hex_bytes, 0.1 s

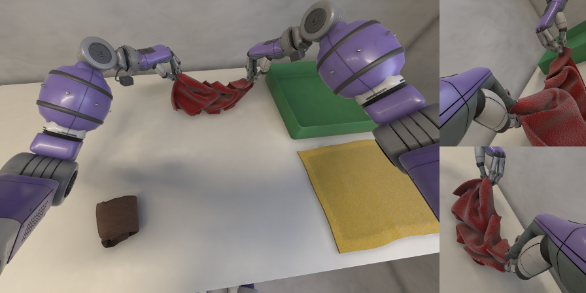R 110 324 471, -11 99 8, -79 -13 60, 0, tips 15 41 124, 22 54 127, 6 43 121, -13 47 122. L -142 323 483, 34 89 30, -65 46 -60, 0, tips 14 -38 125, 22 -52 126, 6 -50 126, -13 -47 122. Base. Head 5 58. Camera 446, 0 85 53, 100 0 0

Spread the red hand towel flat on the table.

80C7DB7877CF7F6857FFF8008008008008008008008008008008008008108287697E87C079DFFF800800800800800800800800800800800800800800800800800
